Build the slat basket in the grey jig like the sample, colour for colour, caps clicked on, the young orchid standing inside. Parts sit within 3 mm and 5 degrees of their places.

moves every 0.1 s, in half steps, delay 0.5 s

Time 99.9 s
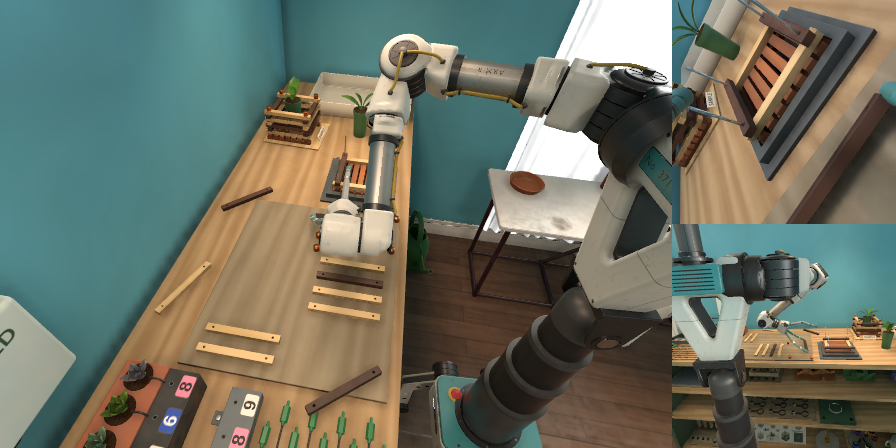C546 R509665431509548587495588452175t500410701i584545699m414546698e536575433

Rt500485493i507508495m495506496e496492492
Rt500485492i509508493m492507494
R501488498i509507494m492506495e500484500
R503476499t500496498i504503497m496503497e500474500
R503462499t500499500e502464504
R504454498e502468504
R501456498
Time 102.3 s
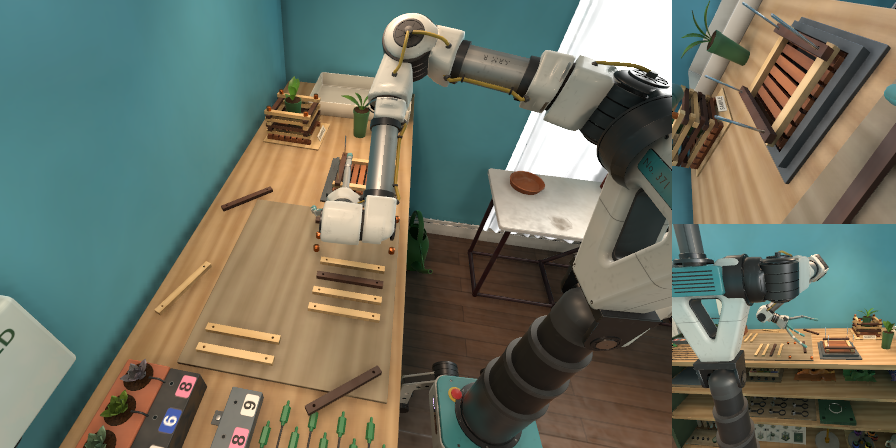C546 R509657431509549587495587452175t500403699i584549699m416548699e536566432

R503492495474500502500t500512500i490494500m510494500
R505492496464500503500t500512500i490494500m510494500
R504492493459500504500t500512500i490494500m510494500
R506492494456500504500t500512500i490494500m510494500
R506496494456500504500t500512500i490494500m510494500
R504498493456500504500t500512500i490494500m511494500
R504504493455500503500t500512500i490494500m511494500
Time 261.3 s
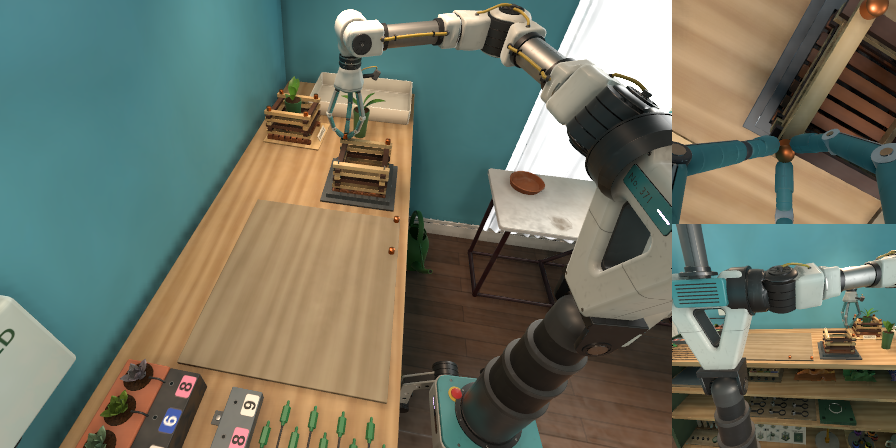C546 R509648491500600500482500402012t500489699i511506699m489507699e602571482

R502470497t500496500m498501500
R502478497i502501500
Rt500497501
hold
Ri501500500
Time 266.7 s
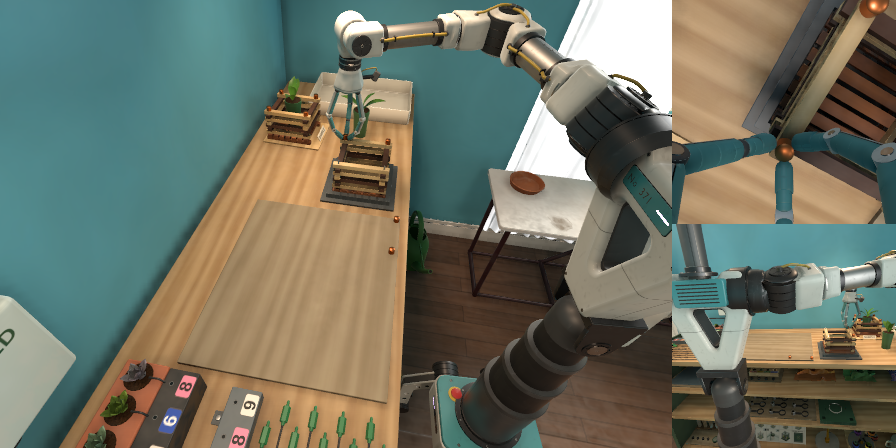C546 R509649491500600500482500402015t500487700i512507700m488507700e601571482

R502488497
R502490497
hold
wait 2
R502494497
Ri499500500m500499500
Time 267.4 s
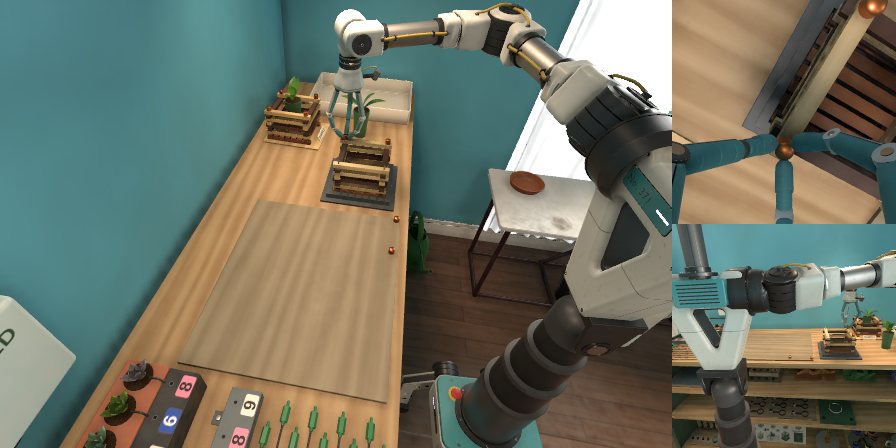C546 R509648491500600500482500402014t500487700i512507699m488507699e602571482

Rt500499500i501500500m499500500
R502492497t500498500i502501500m498501500
R502482497t500497500i503502500m498502500
R502470494t500492500i507504500m493504500
R499460483
R497458472
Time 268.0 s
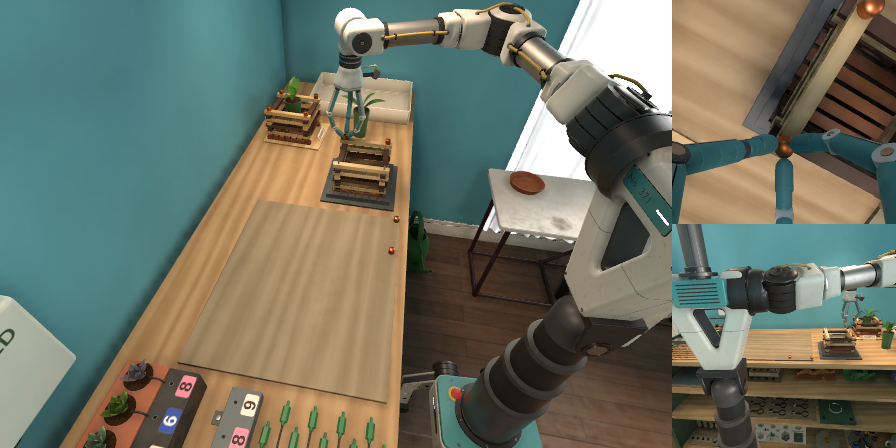C546 R509647490500600500482500402012t500487699i511506699m489506699e602571482

R495462468
R497470472
R499482483
hold
hold
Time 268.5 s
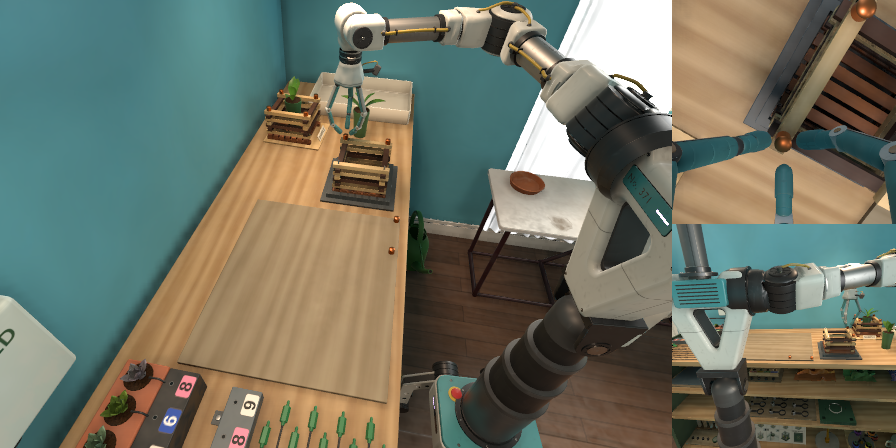C546 R509645490500600500482500402024t500481699i516509699m484509699e602570482

R502496497
hold
hold
R502498497
Re498490499
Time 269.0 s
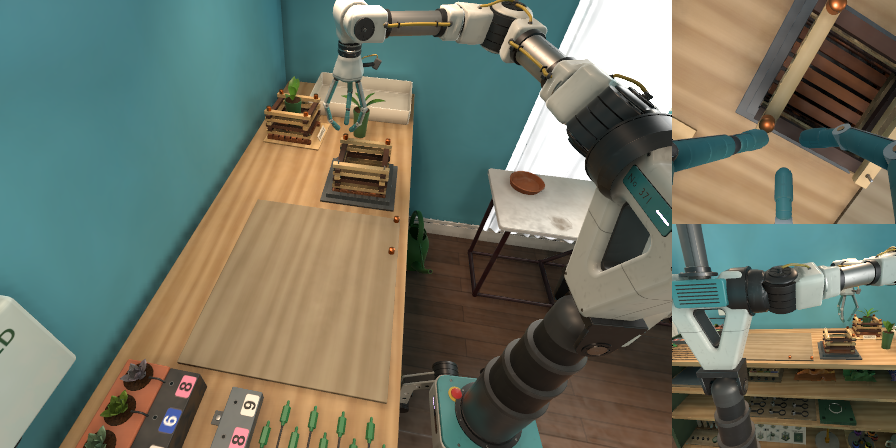C546 R508639485500600500482500402030t500478699i519511699m481511699e601569482

Re498484499
R502498497e498476499
Re496474499
Re496470499
Re496466499
Re496462499
Re494458498
Re496460499
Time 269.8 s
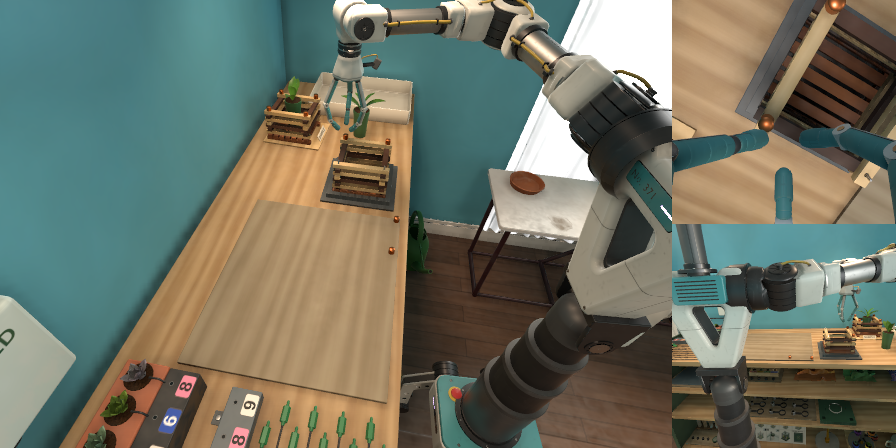C546 R508639485500600500482500402030t500478699i519511699m481511699e601566482

Re494460498
Re493464500
R502496497e491462499
Re491466499
hold
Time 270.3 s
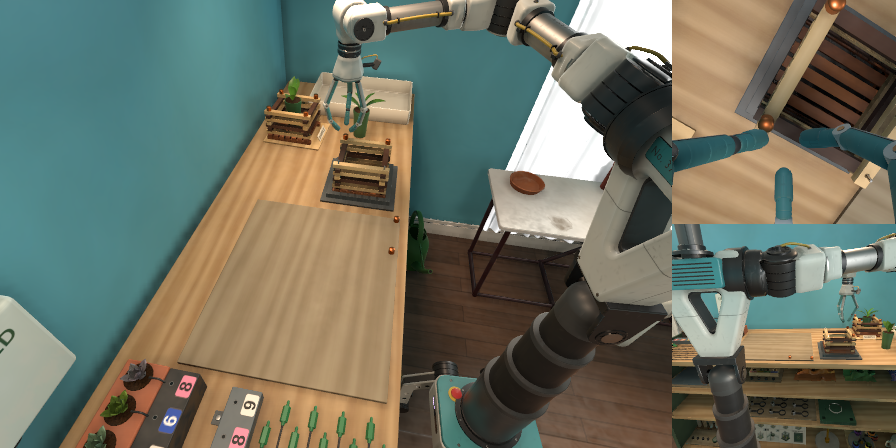C546 R508639485500600500482500402030t500478699i519511699m481511699e600559482

Re494480498
R501496498e494486498
hold
hold
hold
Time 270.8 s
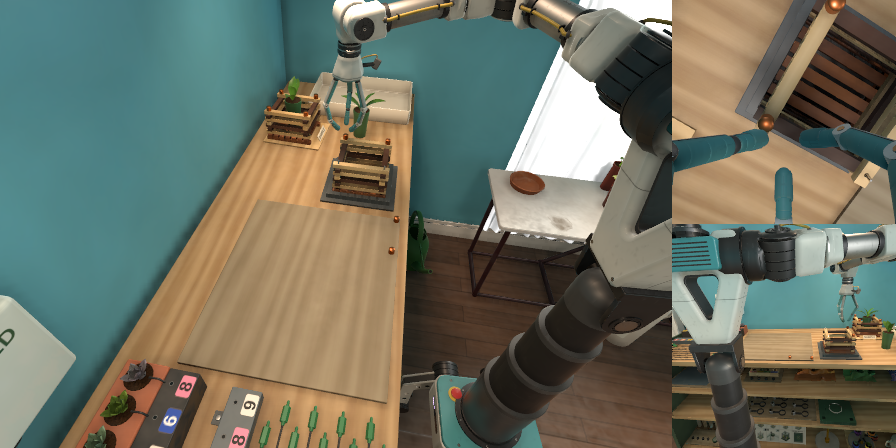C546 R508639485500600500482500402030t500478699i519511699m481511699e599550482

R503494481
R503490463
R502486439
R503486420
R510494396
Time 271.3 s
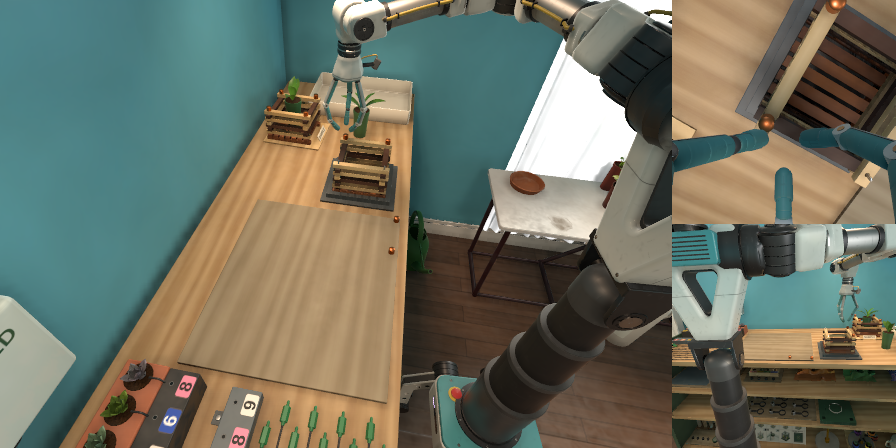C546 R508639485500600500482500402030t500478699i519511699m481511699e599547481

R521504379
R536516370
R550526372e506504502
R563534381
R574542390498500499500
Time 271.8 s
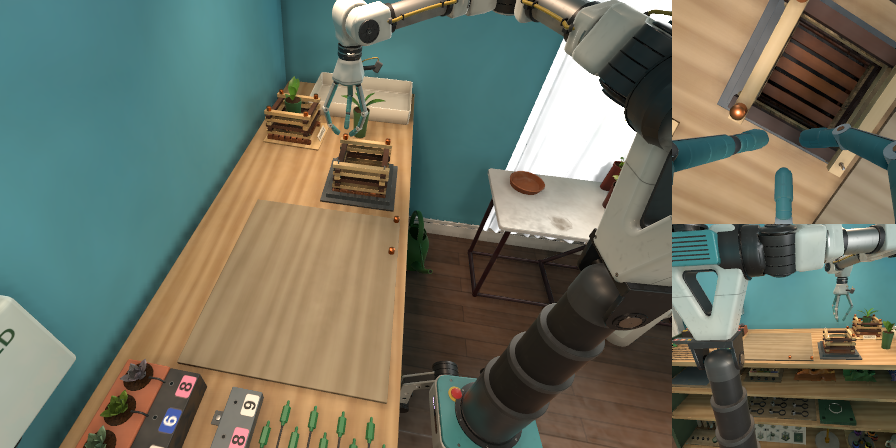C546 R508638477500600500482500402030t500478699i519511699m481511699e599547481

R584548400
R592556410
R598562422
R599566434
R591566450
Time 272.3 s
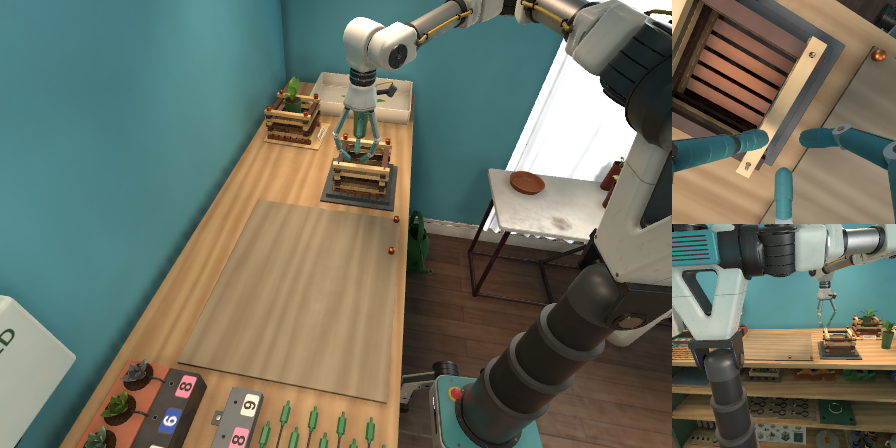C546 R516642450500600501482501402030t500478699i519511699m481511699e599548482

R578564463
R557558476
R539550485e521524502
R523536491e514524500
R512524496e513518502
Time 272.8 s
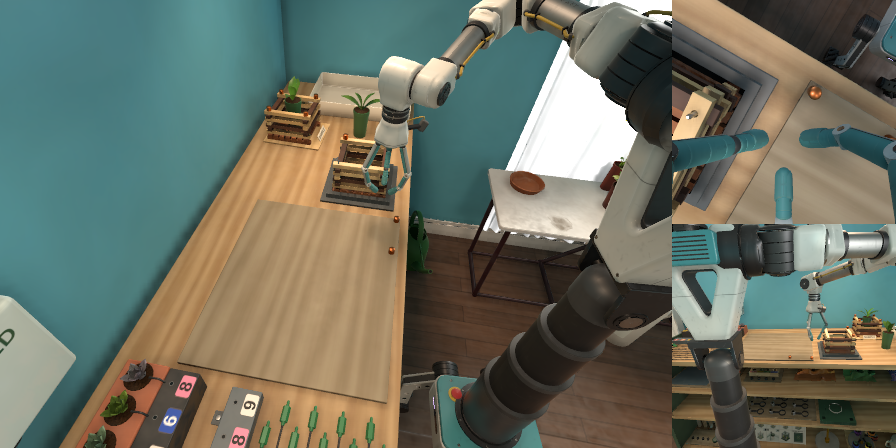C546 R535655433500600500482500402030t500478699i519511699m481511699e605553483

R506512499e509508501
Re504500501
R502500497
hold
hold
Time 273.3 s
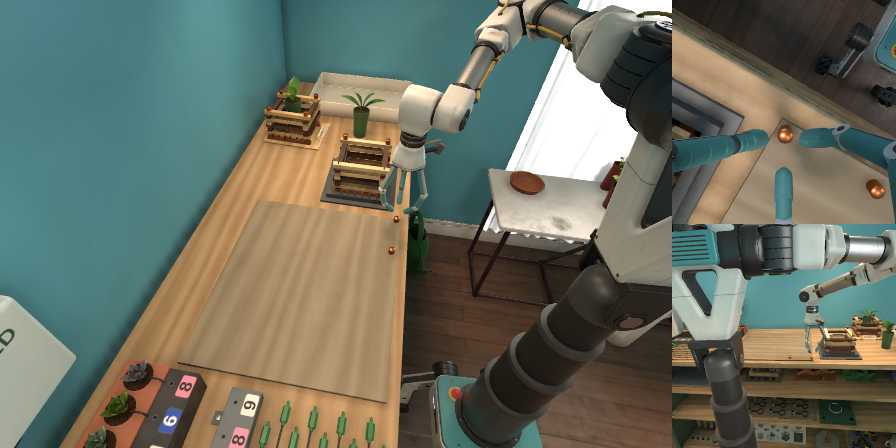C546 R545667429500600500482500402030t500478699i519511699m481511699e609558484

hold
R501510496
R499522494
R499534494
R499534497
R501528498
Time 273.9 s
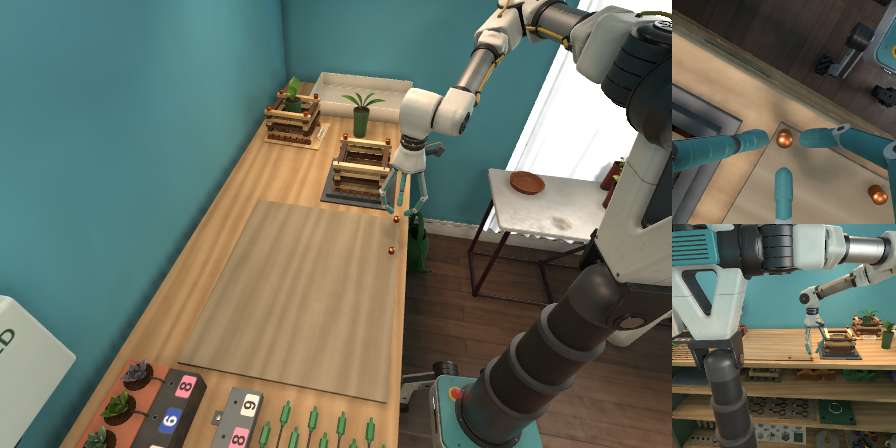C546 R545668429500600500482500402030t500478699i519511699m481511699e609559484

R502518497
R502510497
hold
hold
hold
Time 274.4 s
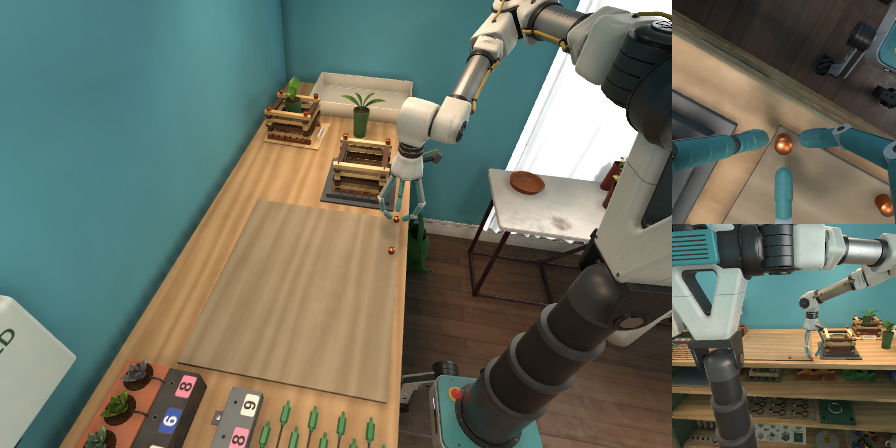C546 R545673428500600500482500402030t500478699i519511699m481511699e606560483

R501498498t500503500i498499500m502499500
R501500498t500508500i494496500m507496500
Rt500501500i499499500m501499500
Rt500505498i493496498m507496498
R502490497t500504500i497499500m502499500
R502478497t500504501m503499501
R498456499t500502501i498499501m502499501
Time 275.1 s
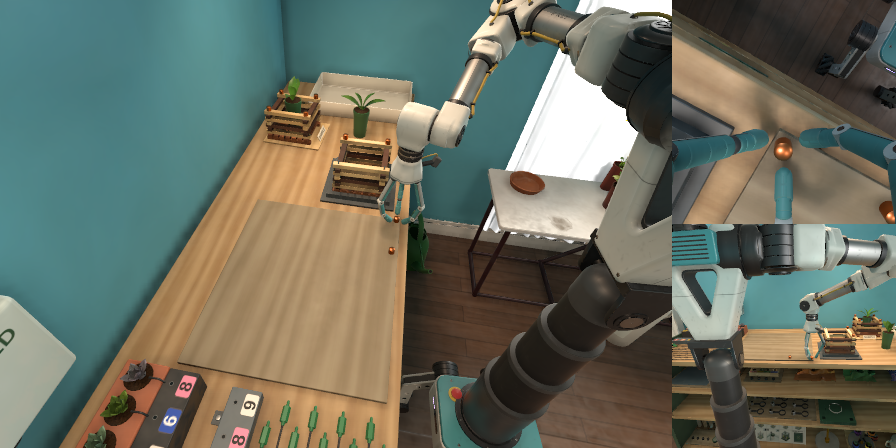C546 R545676428500600500482500402030t500478699i519511699m481511699e605561483

R495436504t500502499i497498499m503498499
R483414510t500507497i491495497m509495497
R471400519t500508497i490494496m510494496
R453396531
R440398539
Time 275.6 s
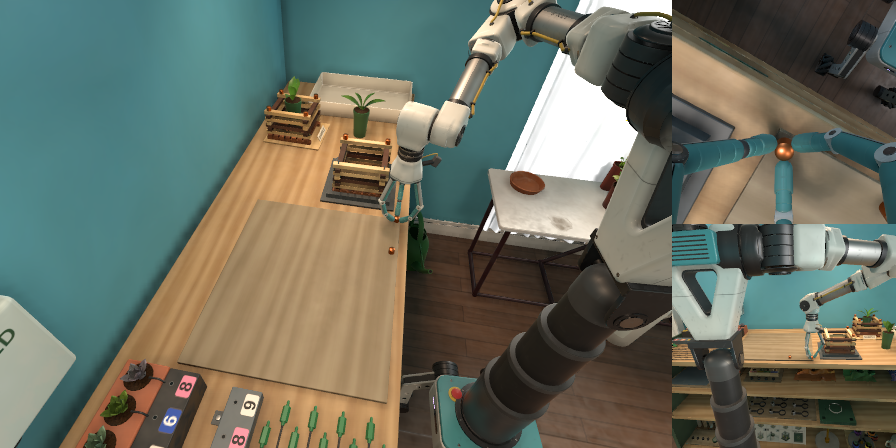C546 R545675428500600500482500402015t500487699i512507699m488507699e605561483

R427408547
R419418552e479474496
R414430556e467474492
R409440560e460474492
R406450562502500501500e452478489
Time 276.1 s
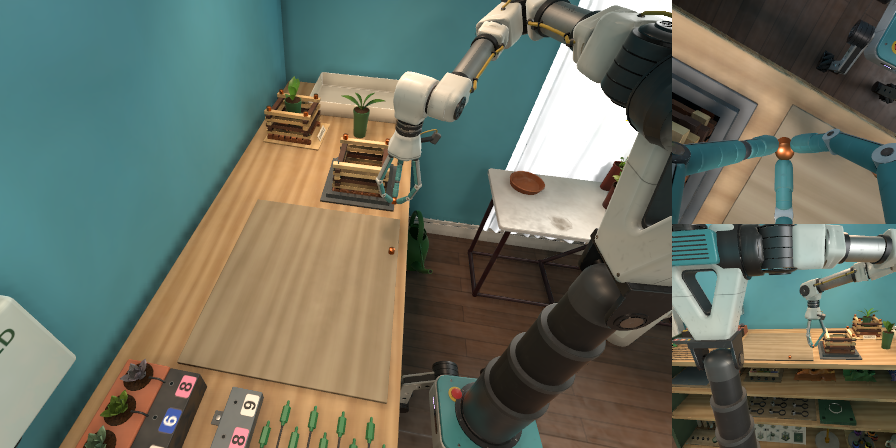C546 R540658431500600500482500402012t500488699i511507699m489506699e610557484

R404460564e448480487
R412476559
R422492551
R441506538
R461516527
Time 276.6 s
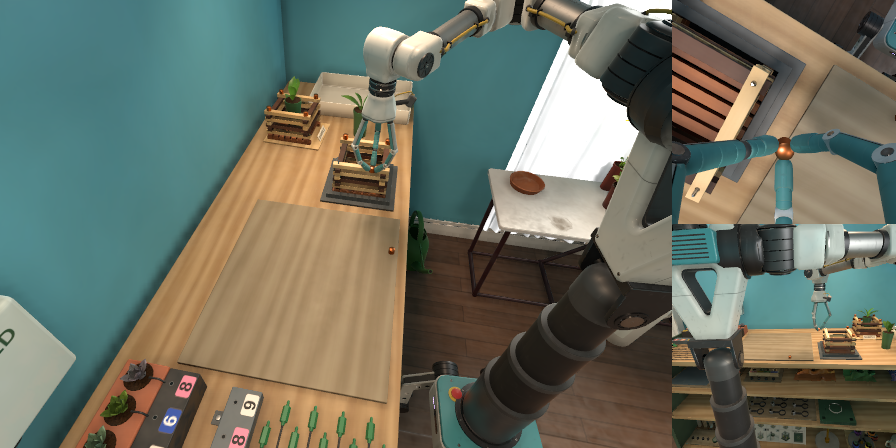C546 R523642443500600500482500402012t500488699i511507699m489506699e604552483

R478520514
R491518506
hold
hold
hold
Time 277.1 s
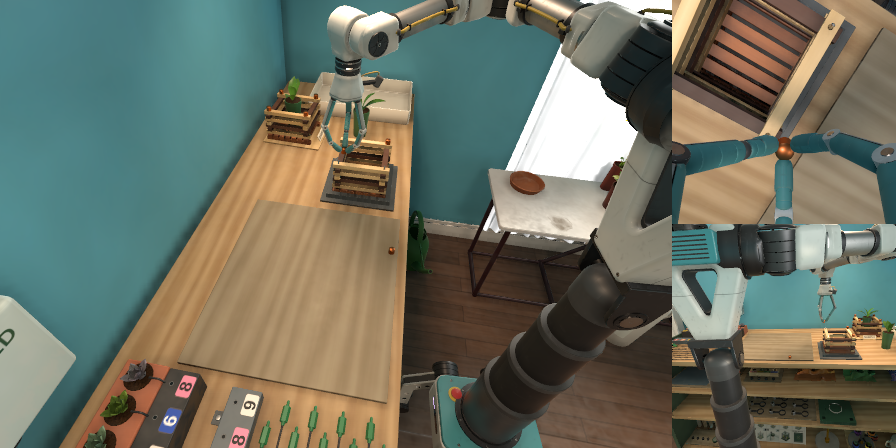C546 R505638456500600500482500402012t500488699i511507699m489506699e593549480

hold
R506508499
R509518501
R511522502t500506498i490494496m510496496
R507520500
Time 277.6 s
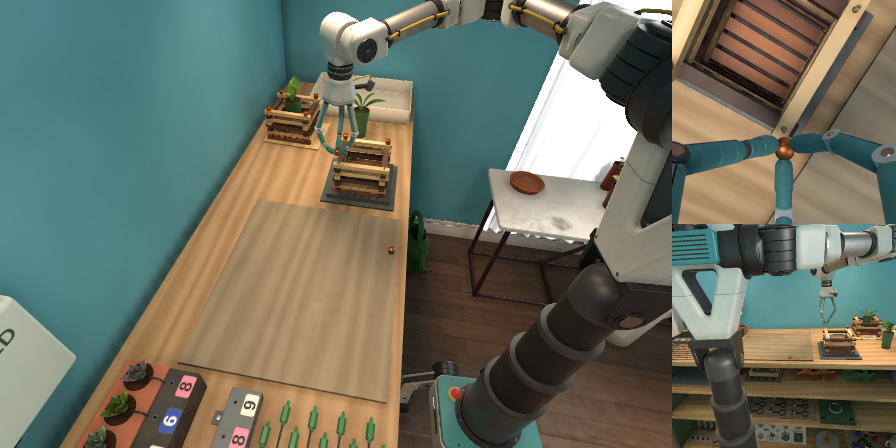C546 R502641458500600500482500402012t500488699i511507699m489506699e590550479

R504514498
R502512497
R501508498
R501508498m508495497
R501506498
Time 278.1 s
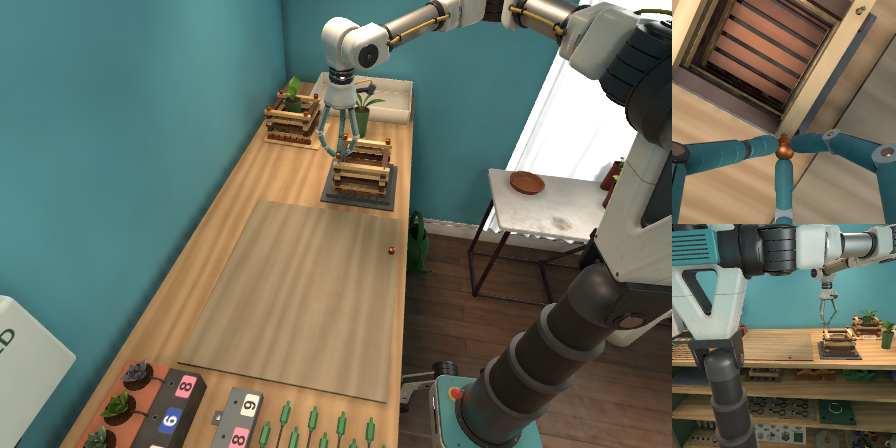C546 R503644458500600500482500402012t500488699i511507699m490506699e591551479

R502506497
R502504497
hold
hold
hold
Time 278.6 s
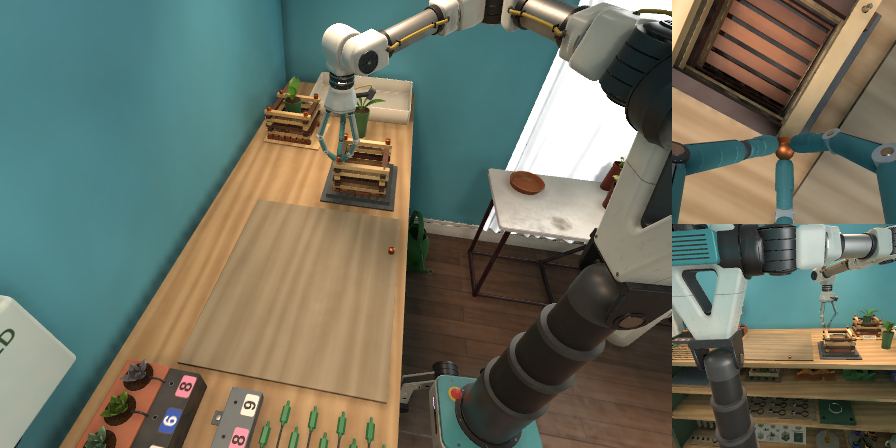C546 R503647459500600500482500402011t500488699i511506699m490506699e590552479

R502498497t500504499i492496497m506497498
R502500497t500501499i497499499m502499499
Rt500499500i501500500m499500500
R501498498t500499500i501501500m499501500
R504490498t500499500i502501500m499501500
R504482498t500498500i502501500m498501500
R504474498t500497500i503501500m497501500
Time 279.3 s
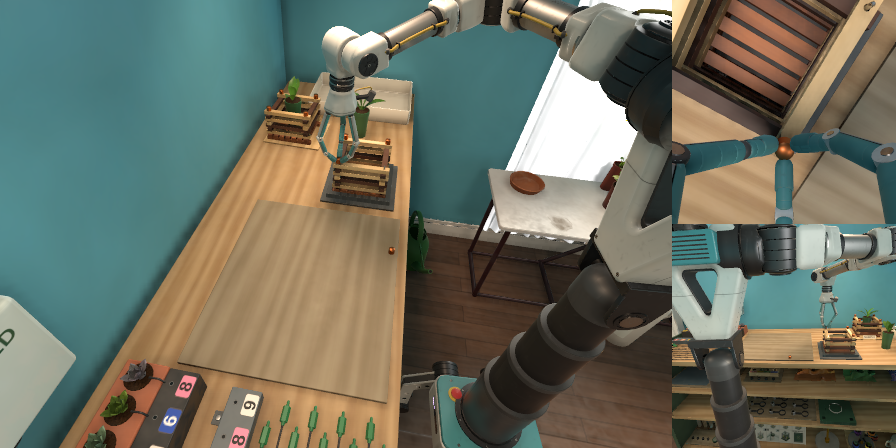C546 R503648458500600500482500402012t500488699i511506699m490506699e590552479

R502472497t500497500i502501500m497502500
R502478497t500497500i502501500
Rm498501500
Rt500499501
Rm499500501
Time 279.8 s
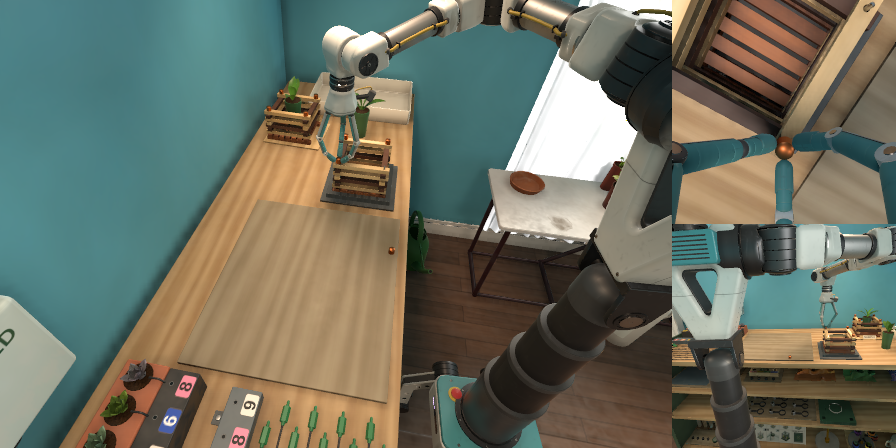C546 R503648458500600500482500402016t500486699i513507699m488507699e591552479

Ri500501500
hold
Rt500506500i496498501m504498500
Rm505497500
Rt500506500m505497500
Rt500506500i495497500m505497500
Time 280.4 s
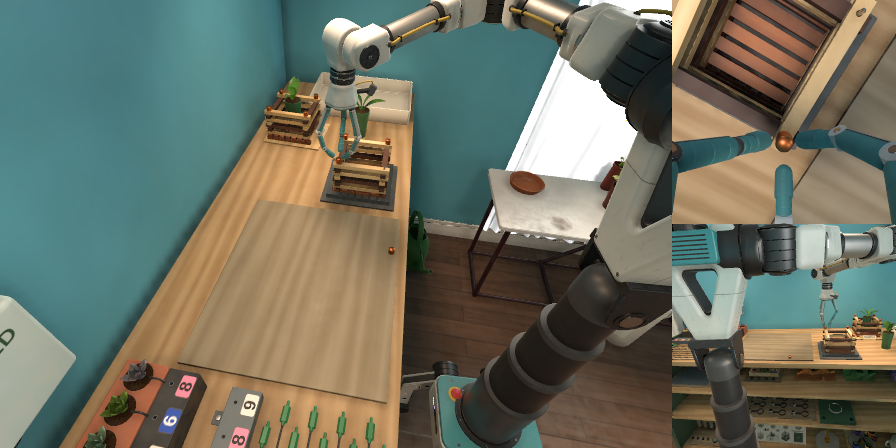C546 R503644458500600500482500402024t500481700i516509699m483509700e591551479

Rt500506500i495497500m505497500
Rt500506500i495497500m505497500
Rt500506500i495497500m505497500
Ri495497500m505497500
R502502497t500507498i492495497m508495497
R502510497
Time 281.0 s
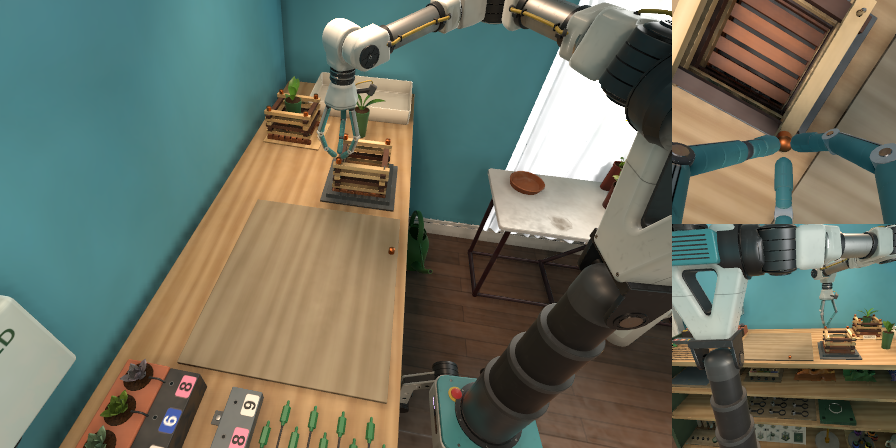C546 R503644458500600500482500402011t500489700i511507700m489506700e591551479

R502518497t500506498i494496497m507496497
R503524499t500506497i493496497m507496497e497500498
R504526498t500507498
R504532498t500509497i489493496m511493496
R503536499m511493496
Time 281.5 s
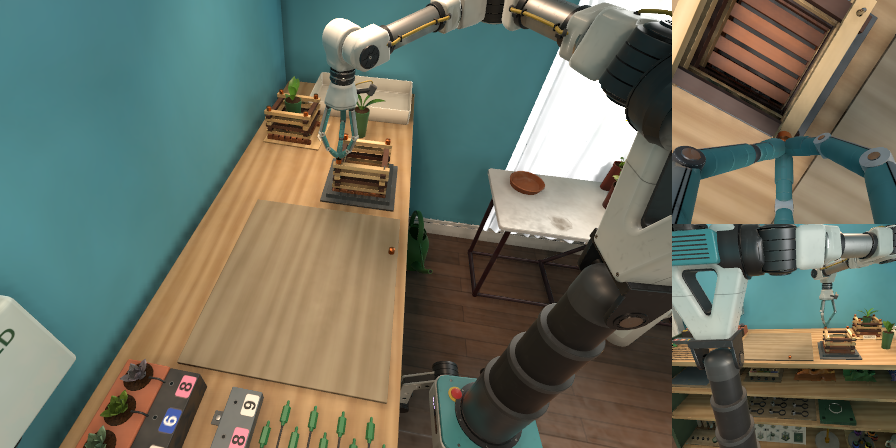C546 R503644458500600500482500402000t500495700i505503700m495503700e591551479

hold
R503528499
R503518499
R503510499
R503502499
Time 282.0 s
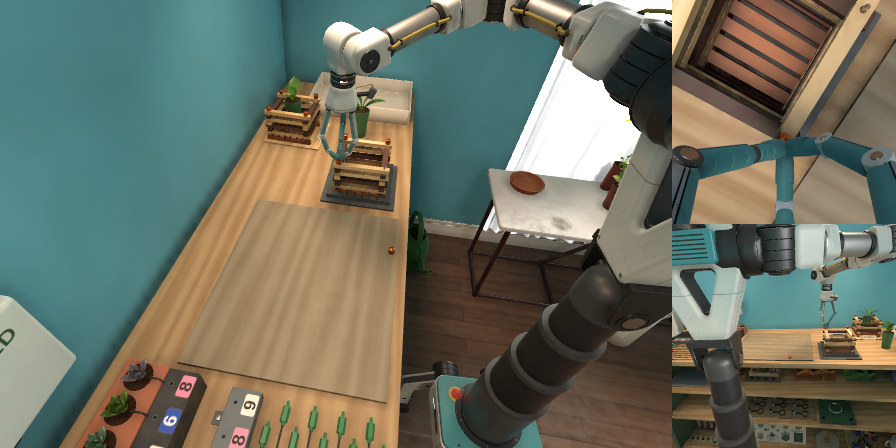C546 R503646458499600501482501402000t500496699i506504700m495504700e590551479

R504500498
R504500498
Rm511493495
hold
hold
